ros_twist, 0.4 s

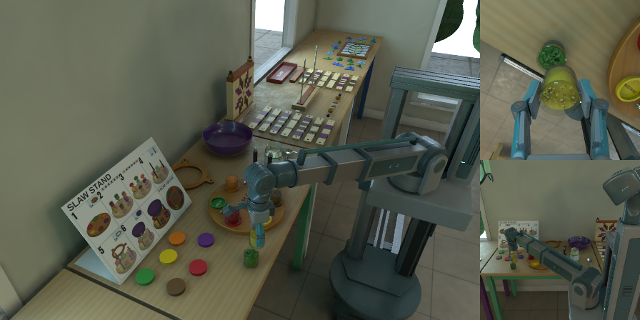R 577 -410 113, 0 0 -100, -81 -59 0, 49. Base. Camera 1331 -120 971, -74 -35 -58, -43 91 0

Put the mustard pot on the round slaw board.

twist: {linear: {x: -0.220, y: -0.058, z: -0.032}, angular: {x: 0.00, y: 0.00, z: 0.00}}
gripper: {position: 0.045}
cmd_vel: {linear: {x: 0.000, y: 0.000}, angular: {z: 0.000}}
